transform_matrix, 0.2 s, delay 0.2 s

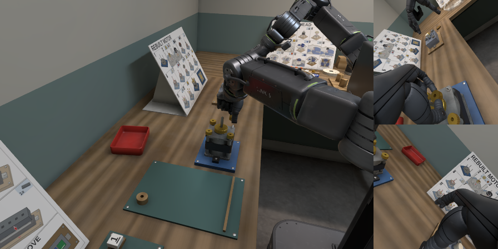R 452 -118 173, 0 0 -100, 98 18 0, 81, tips 13 -11 103, 20 88 105, 6 90 105, -8 34 56, -18 33 50. L 477 140 131, 0 1 -100, -29 96 1, 7, tips 14 -25 90, 15 -52 92, 5 -37 53, -8 -34 48, -18 -34 44. Base. Camera 438 774 482, 23 -83 -51, -96 -27 2
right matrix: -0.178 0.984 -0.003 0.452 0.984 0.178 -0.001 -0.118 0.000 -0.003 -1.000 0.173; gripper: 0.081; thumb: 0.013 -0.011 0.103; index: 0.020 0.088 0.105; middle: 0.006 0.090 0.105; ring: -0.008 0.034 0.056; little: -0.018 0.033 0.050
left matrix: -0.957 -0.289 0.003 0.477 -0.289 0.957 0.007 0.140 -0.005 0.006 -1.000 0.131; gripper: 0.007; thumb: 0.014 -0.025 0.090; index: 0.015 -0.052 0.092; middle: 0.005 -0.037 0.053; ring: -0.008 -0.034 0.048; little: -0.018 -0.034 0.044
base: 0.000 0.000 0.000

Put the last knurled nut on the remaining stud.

right matrix: -0.178 0.984 -0.002 0.452 0.984 0.178 0.001 -0.118 0.002 -0.002 -1.000 0.173; index: 0.020 0.089 0.104; little: -0.018 0.033 0.049
left matrix: -0.957 -0.289 0.005 0.474 -0.289 0.957 -0.002 0.108 -0.005 -0.003 -1.000 0.106; gripper: 0.000; thumb: 0.015 -0.033 0.087; index: 0.016 -0.044 0.088; middle: 0.005 -0.038 0.053; ring: -0.008 -0.035 0.047; little: -0.017 -0.034 0.044
